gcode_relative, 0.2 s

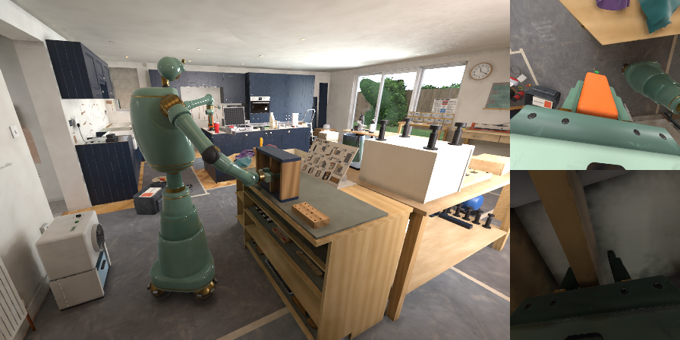R 588 -372 990, 100 -1 0, 1 100 1, 46. L 425 607 1211, 1 -1 -100, -35 -94 0, 42. Base. Camera -72 -1423 1431, 40 86 -32, 90 -43 -1

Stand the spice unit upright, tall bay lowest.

T1 G91 G1 X0.3 Y-0.6 Z-0.3 A-0.5 B0.2 C0.0 S5.8
T2 G91 G1 X0.0 Y0.0 Z0.0 A0.0 B0.0 C0.0 S31.8
